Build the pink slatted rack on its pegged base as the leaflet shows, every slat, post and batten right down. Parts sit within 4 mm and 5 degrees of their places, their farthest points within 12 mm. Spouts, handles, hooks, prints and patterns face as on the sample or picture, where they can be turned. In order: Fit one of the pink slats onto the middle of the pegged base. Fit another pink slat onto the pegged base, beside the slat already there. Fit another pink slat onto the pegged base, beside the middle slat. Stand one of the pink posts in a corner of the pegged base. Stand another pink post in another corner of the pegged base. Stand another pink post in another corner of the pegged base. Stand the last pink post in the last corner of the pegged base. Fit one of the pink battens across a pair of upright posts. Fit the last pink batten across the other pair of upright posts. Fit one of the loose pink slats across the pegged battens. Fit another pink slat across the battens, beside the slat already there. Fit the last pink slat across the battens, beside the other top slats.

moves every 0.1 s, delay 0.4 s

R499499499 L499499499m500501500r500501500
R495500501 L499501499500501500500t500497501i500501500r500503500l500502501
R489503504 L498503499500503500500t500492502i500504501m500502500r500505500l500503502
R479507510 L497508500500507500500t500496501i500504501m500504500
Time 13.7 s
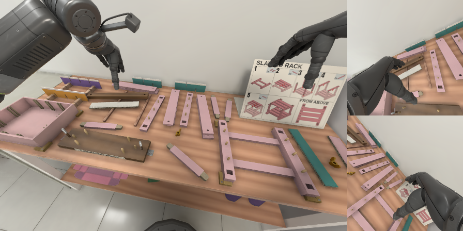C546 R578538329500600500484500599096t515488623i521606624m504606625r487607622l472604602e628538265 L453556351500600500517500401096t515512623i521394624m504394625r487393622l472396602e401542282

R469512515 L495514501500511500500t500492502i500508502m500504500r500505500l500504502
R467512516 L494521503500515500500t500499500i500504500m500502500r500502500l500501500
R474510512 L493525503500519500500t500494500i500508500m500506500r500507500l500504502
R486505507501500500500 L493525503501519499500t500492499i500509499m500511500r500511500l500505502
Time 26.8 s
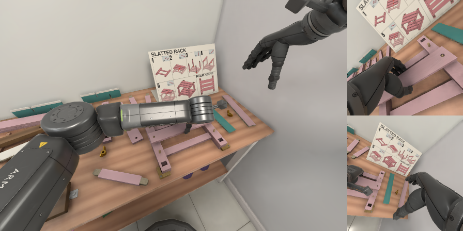C546 R563544337500600500484500599096t515488623i521606624m504606625r487607622l472604602e622536274 L513608339501600501540501408044t515483624i521424625m504424625r488424621l473427609e445558295

L499509498
L498513497
L498514497t502471493
L498515497
L498516498
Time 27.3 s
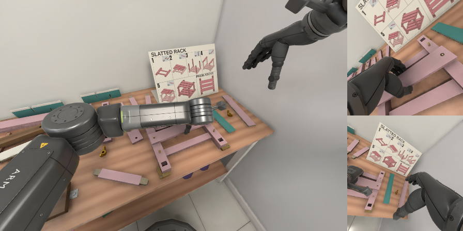C545 R563544337500600500484500599096t515488623i521606624m504606625r487607622l472604602e622536274 L513610339501600502540501408044t515482624i521424625m504424625r488423621l473427610e445560296

hold
hold
hold
hold
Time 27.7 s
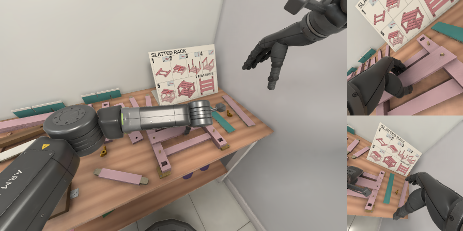C545 R563544337500600500484500599096t515488623i521606624m504606625r487607622l472604602e622536275 L513611340501600503540502408044t515482624i521424625m504423625r488423621l473427609e445561296

hold
L499509498
L499504499500500500500t502478495i500512498m500507499r500502500
L499502499t500493499i500504500m500502500r500501500e500497500
L499501499t500501500i500499500m500499500r500499500l500499500
L499501499t500501500i500499500l500498500
L499500499t500501500i500498500m500498500r500498500l500497500
Lt500502500i500498500m500498500r500497500l500497500
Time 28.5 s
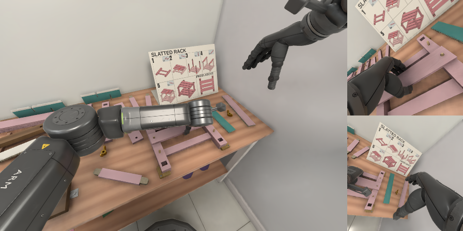C545 R563544337500600500484500599096t515488623i521606624m504606625r487607622l472604602e622536274 L513610339501600503540502408045t515483624i521423625m504423625r488423621l473427610e445560296

L499498499t500506500i500495500m500495500r500495500l500493500
L499495499i500496500m500496500l501493500
L498491499t500503500i500498500m500498500l500494500
L493485499501502500500l500496500
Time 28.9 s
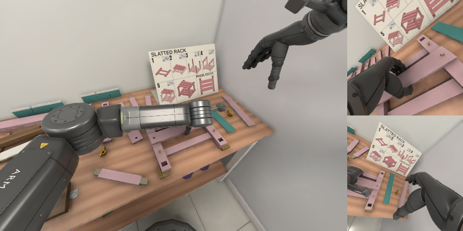C545 R563544337500600500484500599096t515488623i521606624m504606625r487607622l472604602e622536274 L513610339501600502540502408049t515485624i521421625m504421625r488421621l472424610e445559295

L486481500500505500500i500499500m500499500r500499501l500497500
L473478502500510500500
L461478503500515500500
L450479504500518500500e440488490
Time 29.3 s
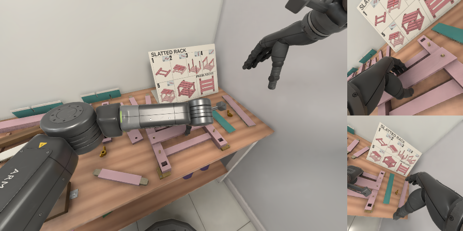C545 R563544337500600500484500599096t515488623i521606624m504606625r487607622l472604602e622536274 L512608339501600503539502408057t515490624i521417625m504417625r488417621l473416610e443558295

L445481504500520501500e436489484
L444483504500521501500e437492478
L445485503499522500500e439496473
L446490502499521500500e444500470
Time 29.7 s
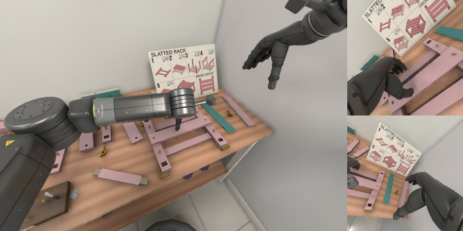C546 R563544337500600500484500599096t515488623i521606624m504606625r487607622l472604602e622536274 L498599341501600503522502402058t515490624i521416625m504417625r488416622l473414610e426553293

L446496500500521500500e448504467
L447500499500521501500e453506465
L447503498500522501500e458506464
L448504498500522501500
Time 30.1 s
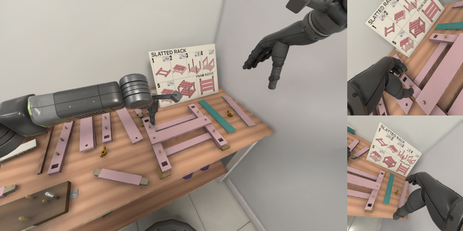C546 R564543337500600500484500599096t515488623i521606624m504606625r487607622l472604602e623536274 L474593342501600502489502401058t515490624i521416625m504417625r488416622l473414610e402551283

L447504498500522500500
L447504498499521500500
L447504499500521501500
L447504501500522501500
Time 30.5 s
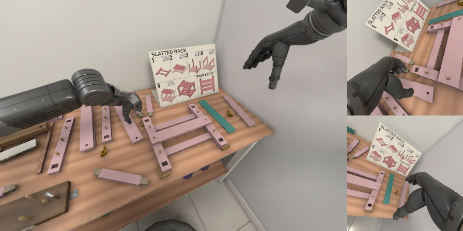C546 R564543337500600500484500599096t515488623i521606624m504606625r487607622l472604602e623536274 L456595342500600502464502407058t515490624i521416625m504417625r488416622l473414610e385553269

L446503503500522501500
L444504504500522501500
L445504505500522501500
L447505505500521500500e504502507
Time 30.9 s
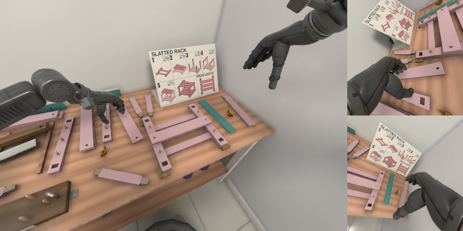C546 R564543337500600500484500599096t515488623i521606624m504606625r487607622l472604602e623536274 L435596342500600501439501421058t515490624i521416625m504417625r488416622l473414610e376557259

L452506505500519500500
L462509504500515501500
L474512503500511501500
L486511501500506501500
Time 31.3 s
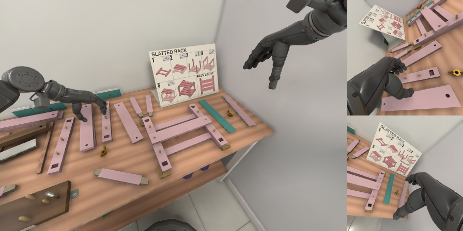C546 R564543337500600500484500599096t515488623i521606624m504606625r487607622l472604602e623536274 L411599345501600500417501445058t515490624i521416625m504417625r488416622l473414610e376559258

L494509500
hold
L500501499
hold
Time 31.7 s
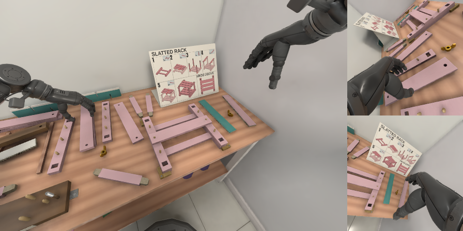C546 R564543337500600500484500599096t515488623i521606624m504606625r487607622l472604602e623536274 L402603346501600500410501456058t515490624i521416625m504417625r488416622l473414610e379560262

hold
L500503499
L500508499
L500514499500501500500
L501517500
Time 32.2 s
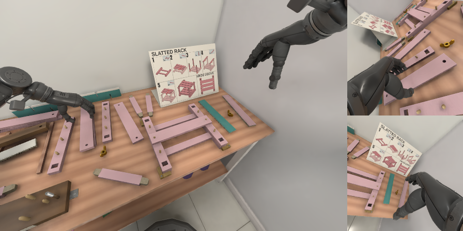C546 R564543337500600500484500599096t515488623i521606624m504606625r487607622l472604602e623536274 L401604346500600500410500456058t515490624i521416625m504417625r488416622l473414610e379561262

L501517500
L500514499t500498500i500503500m500502500r500502500l500501500
L500510499t500495500i500502500m500501500l500502500
L500506499t500498500m500502500l500500499
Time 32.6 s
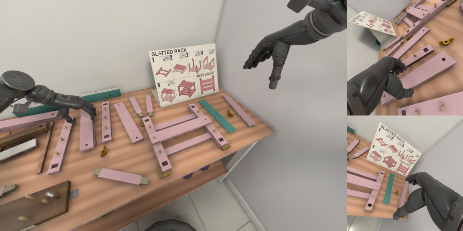C546 R564543337500600500484500599096t515488623i521606624m504606625r487607622l472604602e623536274 L401609346500600500410500457058t515490624i521416625m504417625r488416622l473414610e379563262

L500503499t500496500i500502500l500501500
Lt500501500i500501500
hold
Lt500498500i500503500m500502500r500503500l500502500
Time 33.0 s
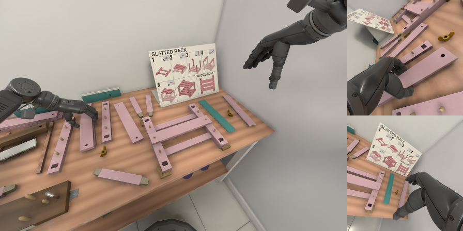C546 R564543337500600500484500599096t515488623i521606624m504606625r487607622l472604602e623536274 L401614346500600500410500457053t515487624i521418625m504418625r488418622l473416609e380565262

Lt500495500i500505500m500505500r500505500l500503500
Li500505500r500505500l500503500
Lt500501500i500501500m500505500r500505500l500503500
Lt500497500i500502500m501500500r500505500l500506500
Lt500487499i500506499m500501500
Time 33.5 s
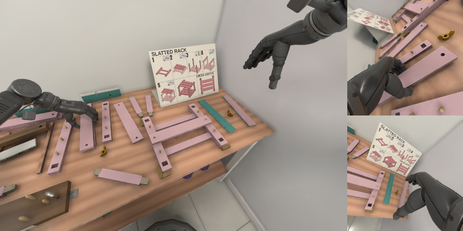C546 R564543337500600500484500599096t515488623i521606624m504606625r487607622l472604602e623536274 L401614346500600500410500457050t515486624i521421626m504420625r488419622l473418610e380566262

Lt501477496i500511498m500503499r500503499
Lt501476495i500512498m500505499
Lt501476495i499513498m500507499r500504499l500502500
Li499514498r500503499
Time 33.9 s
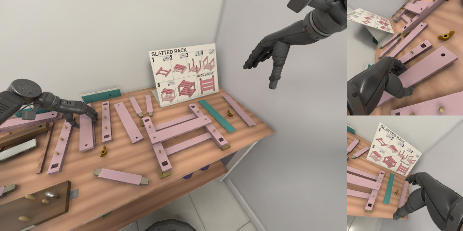C546 R564543337500600500484500599096t515488623i521606624m504606625r487607622l472604602e623536274 L401614346500600500410500457047t516485624i521423626m504423625r488425622l473423610e380566262

Lt500477495
hold
hold
L500495499
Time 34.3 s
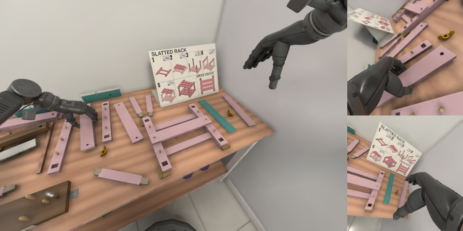C546 R564543337500600500484500599096t515488623i521606624m504606625r487607622l472604602e623536274 L401614346500600500410500457044t516483624i521424626m504424625r488424622l473427610e380566262

L501491500
L506483500500498501500
L512476501500495501500e497487498
L523468503500491500500
L532463505500487500500
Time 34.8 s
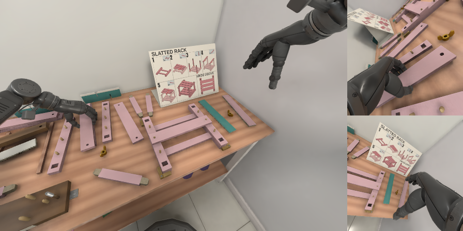C546 R564543337500600500484500599096t515488623i521606624m504606625r487607622l472604602e623536274 L401613346500600500410500457044t516483624i521424626m504424625r488424622l473427610e380565262

L541461506500484500500
L545460507500482500500
L547461507500482499500
L548462507500482499500e510477513
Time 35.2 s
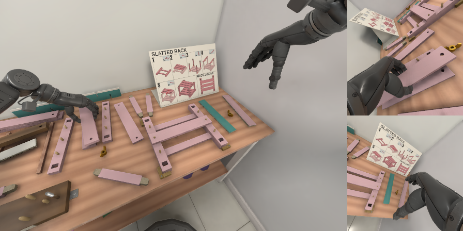C546 R564543337500600500484500599096t515488623i521606624m504606625r487607622l472604602e623536274 L411600348499600500417499445044t516483624i521424626m504424625r488424621l473427610e379560261

L549469506500481500500
L550479505500480500500
L552495503500480500500
L553506502501479499500t499476494
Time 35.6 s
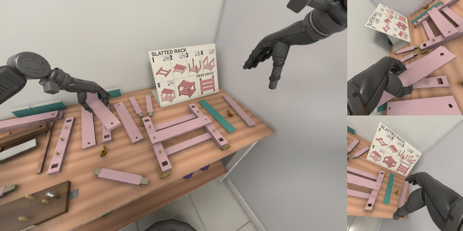C546 R564543337500600500484500599096t515488623i521606624m504606625r487607622l472604602e623536274 L428587351500600500430499428044t516483624i521424626m504424625r488424621l473427610e381553265

L554515501501479499500e524494523
L554518501501478499500
L555521500500478500500
L555520500500478500500
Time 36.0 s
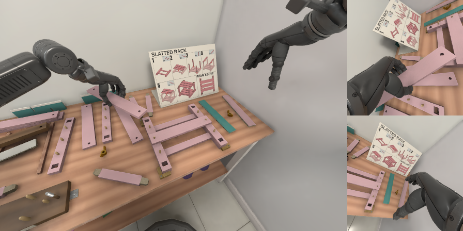C545 R564544337500600500484500599096t515488623i521606624m504606625r487607622l472604602e623536274 L448584353499600500453499412044t515483624i521424626m504424625r488424621l473427610e387547272

L554519500500478500500
L552516500501478499500e552499527
L549512500501478499500e553499523
L545507501501479500500
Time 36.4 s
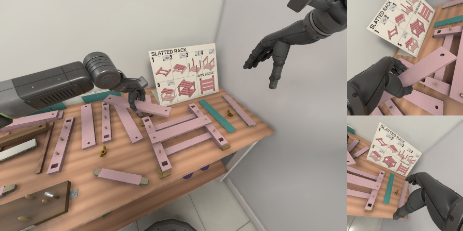C546 R564543337500600500484500599096t515488623i521606624m504606625r487607622l472604602e623536274 L470591353499600500480499402044t515483624i521423626m504423625r488423621l473427610e401546282

L543506500500479500500
L540506500500480500500
L534507500501482500500
L526508500501486500500
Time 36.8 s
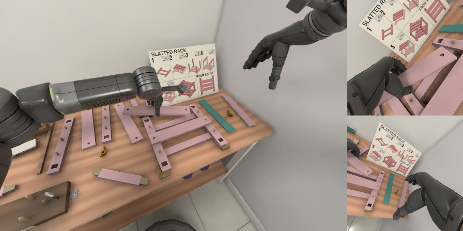C546 R564544337500600500484500599096t515488623i521606624m504606625r487607622l472604602e623536274 L492598354499600500513500401044t515483624i521423626m504423625r488423621l473427610e421546292

L515507500501492500500
L506506500500496500500
L501503499
hold
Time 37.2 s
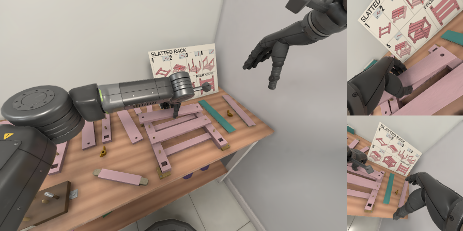C546 R563544337500600500484500599096t515488623i521606624m504606625r487607622l472604602e622536274 L504600354499600500534501406044t515483624i521423626m504423625r488423621l473427610e440549295

hold
hold
L499500499500500499500
L499501499501499498500
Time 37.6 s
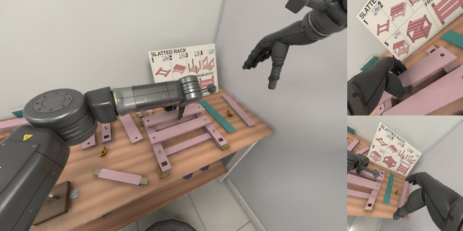C546 R563543337500600500484500599096t515488623i521606624m504606625r487607622l472604602e622536274 L506602354499600500537500407044t515483624i521423626m504423625r488423621l473427610e444550295

L499504500501498498500e500500500
L499505500501498498500e501501500
L499506499e501506500
L499506499e500511500
L499507499e501513500
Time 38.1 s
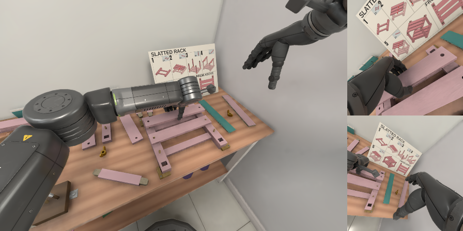C546 R563543337500600500484500599096t515488623i521606624m504606625r487607622l472604602e622536274 L506603354501600501538500408044t515483624i521423626m504423625r488423621l473427610e443550295

L499507499e501512500
L499505499t501477495m501507498r500502500
L499503499
L499500499
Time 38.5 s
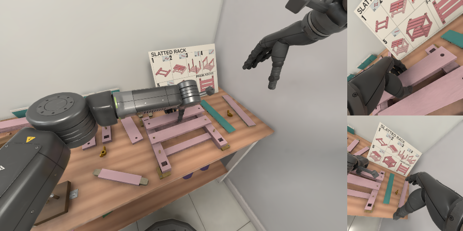C546 R563544337500600500484500599096t515488623i521606624m504606625r487607622l472604602e622536274 L506607354502600501539500408044t515483624i521423626m504423625r488423621l473427610e443554295

hold
hold
L499501499t502473494i500516497m500508498r500504500
L499503498t502472493m500509498
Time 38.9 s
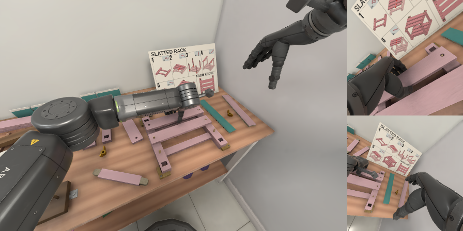C546 R563543337500600500484500599096t515488623i521606624m504606625r487607622l472604602e622536274 L506608354502600501539500408044t515483624i521423626m504423625r487423622l473427610e443555295

L499506498t502471493
L499509497i500517497
L499512497
L499515497
L499515496
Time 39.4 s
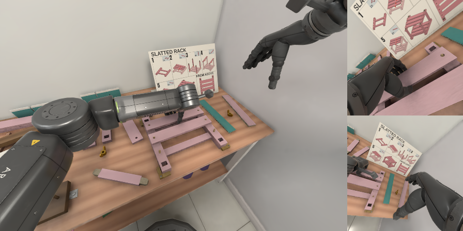C546 R563543337500600500484500599096t515488623i521606624m504606625r487607622l472604602e622536274 L506609354502600501539501408044t515482624i521423626m504423625r487423622l473427610e443556295

L499516496
L499516497498500500500
hold
hold
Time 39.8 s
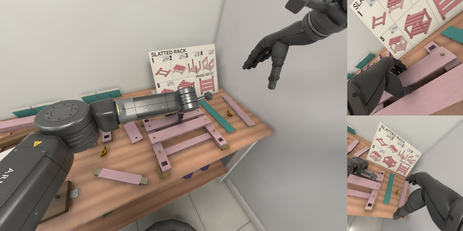C545 R563544337500600500484500599096t515488623i521606624m504606625r487607622l472604602e622536275 L506611355502600503539502408044t515482624i521423626m504423625r487423622l473427610e443558296

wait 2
L499509497499500500500
L499504498t502478496i499513498m500506499
L499502499500500499500t500493499i500504500m500502500r500501500
L499500500t500501500i500499500m500499500r500499500l500499500
L499500500t500501500l500498500
L498500501t500501500i500498500m500498500r500498500l500497500
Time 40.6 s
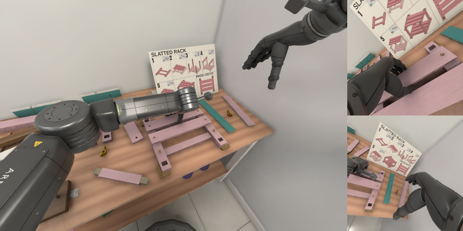C545 R563544337500600500484500599096t515488623i521606624m504606625r487607622l472604602e622536275 L506610355502600503539502408044t515482624i521423626m504423625r487423622l473427610e443557296

L498499501t500501500i500497500m500497500r500497500l500497500
L498498500t500505500i500495500m500495500r500494500l500493500
L499495499m500497500l500491500
L498492499r500498500l500494500
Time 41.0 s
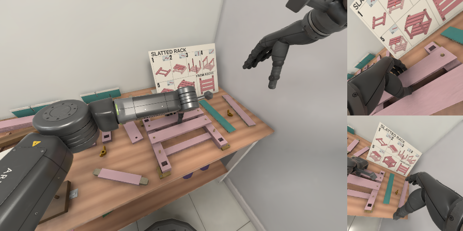C546 R563543337500600500484500599096t515488623i521606624m504606625r487607622l472604602e622536274 L506610355502600502539501408048t515485624i521422626m504422625r487422622l473425610e442557295

L494486499500502500500l500497500
L487481499500505500500m500499500r500499500l500498500
L476477499500510500500e470486497
L464476499500514501500e457485494
